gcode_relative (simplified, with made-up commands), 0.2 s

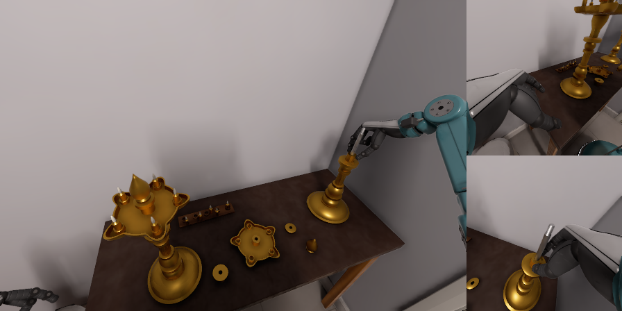R 501 -548 277, 5 39 -92, 99 -13 0, 15, tips 15 25 125, 15 65 126, 7 45 62. L 362 315 149, -18 -65 -74, -96 26 0, 48, tips 15 -4 125, 15 -90 126, 6 -44 74. Base. Head -18 38. Camera 145 -27 652, 75 -24 -62, -31 -95 0

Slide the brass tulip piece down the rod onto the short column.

T1 G91 G1 X-4.0 Y-7.2 Z23.7 A-0.6 B-0.3 C-2.8 S31.8
T1 M100 (thumb) -0.4 -11.6 0.0
T1 M100 (index) 0.0 12.4 0.0
T1 M100 (middle) 0.0 -1.0 4.1
T2 G91 G1 X0.0 Y0.0 Z0.0 A0.0 B0.0 C0.0 S47.8
